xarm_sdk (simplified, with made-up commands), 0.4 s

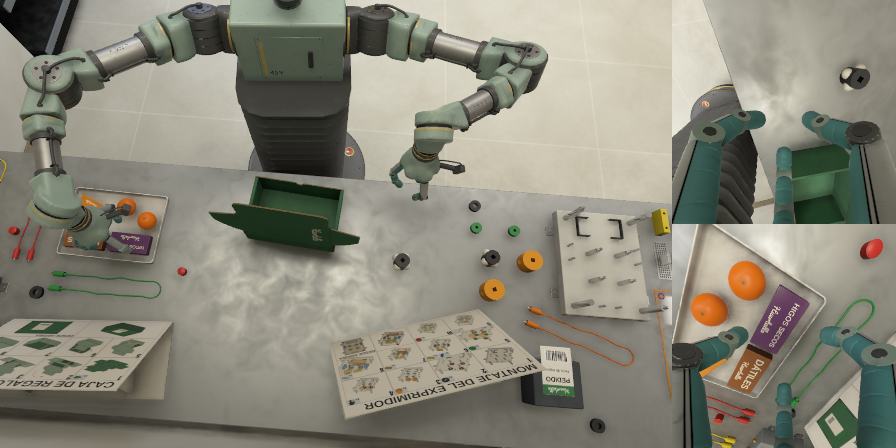R 538 -460 113, 0 0 -100, 99 -11 0, 83, tips 0 -49 146, 43 25 147, -43 25 147. L 415 310 160, 14 -1 -99, 96 26 13, 44, tips 0 30 147, 26 -15 147, -26 -15 147. Base. Camera 830 87 1149, -30 2 -95, 1 100 2
right.set_servo_cartesian([538.4, -460.5, 112.7, 179.8, 0.0, 83.8])
right.set_gripper_position(497)
right.move_thumb(0.0, -49.4, 146.3)
right.move_index(42.7, 25.1, 146.6)
right.move_middle(-42.8, 25.1, 146.7)
left.set_servo_cartesian([415.5, 310.1, 160.3, 172.6, 2.6, 104.8])
left.set_gripper_position(265)
left.move_thumb(0.0, 30.0, 146.9)
left.move_index(26.3, -15.3, 147.1)
left.move_middle(-26.0, -14.9, 146.9)
base.move(0.0, 0.0, 0.0)

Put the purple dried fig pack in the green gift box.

right.set_servo_cartesian([537.9, -461.0, 61.9, 179.9, 0.0, 83.3])
right.set_gripper_position(494)
right.move_thumb(0.0, -49.2, 146.3)
right.move_index(43.0, 25.0, 146.7)
right.move_middle(-42.5, 25.0, 146.7)
left.set_servo_cartesian([415.5, 310.4, 160.3, 172.6, 2.7, 104.8])
left.set_gripper_position(264)
left.move_thumb(0.0, 30.1, 146.9)
left.move_index(26.6, -15.2, 147.2)
left.move_middle(-26.0, -15.0, 146.9)
base.move(0.1, -0.2, 0.0)
